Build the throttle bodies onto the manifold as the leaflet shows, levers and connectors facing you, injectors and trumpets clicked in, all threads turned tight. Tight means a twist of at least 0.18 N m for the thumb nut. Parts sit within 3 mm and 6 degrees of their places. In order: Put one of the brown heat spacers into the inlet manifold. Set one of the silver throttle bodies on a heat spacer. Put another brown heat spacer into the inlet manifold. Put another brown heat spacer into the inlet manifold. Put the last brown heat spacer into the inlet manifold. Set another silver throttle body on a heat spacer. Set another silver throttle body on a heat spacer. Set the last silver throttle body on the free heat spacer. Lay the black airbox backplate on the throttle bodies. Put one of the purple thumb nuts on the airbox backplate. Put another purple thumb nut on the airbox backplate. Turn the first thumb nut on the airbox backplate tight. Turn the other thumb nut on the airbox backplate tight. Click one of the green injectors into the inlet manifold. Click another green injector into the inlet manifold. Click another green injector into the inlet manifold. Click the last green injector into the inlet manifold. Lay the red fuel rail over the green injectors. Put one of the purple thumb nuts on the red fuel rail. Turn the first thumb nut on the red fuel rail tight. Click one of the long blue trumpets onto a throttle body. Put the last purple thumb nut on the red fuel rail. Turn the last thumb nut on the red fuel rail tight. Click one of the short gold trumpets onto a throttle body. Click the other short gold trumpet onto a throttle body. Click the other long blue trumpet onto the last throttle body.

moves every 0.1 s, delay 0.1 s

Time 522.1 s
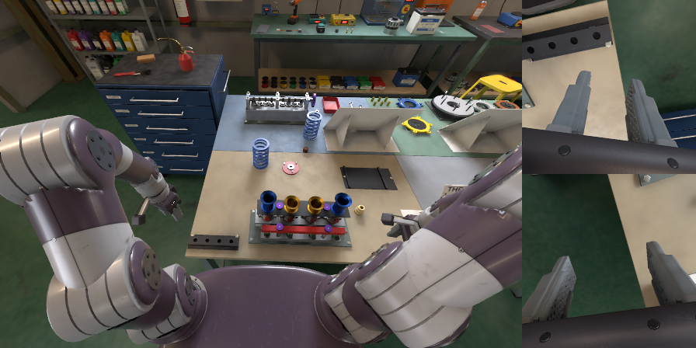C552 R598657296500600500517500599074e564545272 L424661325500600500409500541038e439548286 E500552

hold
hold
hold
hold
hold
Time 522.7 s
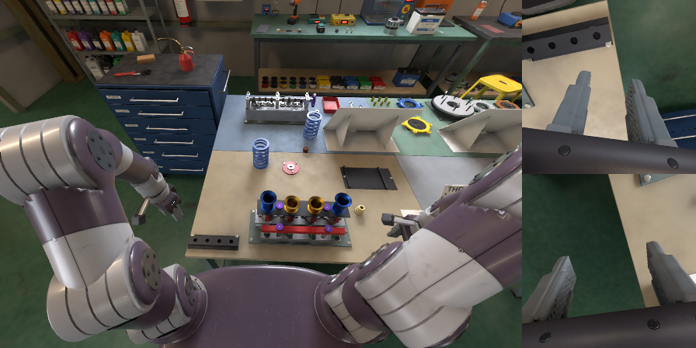C552 R598657296500600500516500599074e564545272 L423661325500600500409500541038e439548286 E500552

done
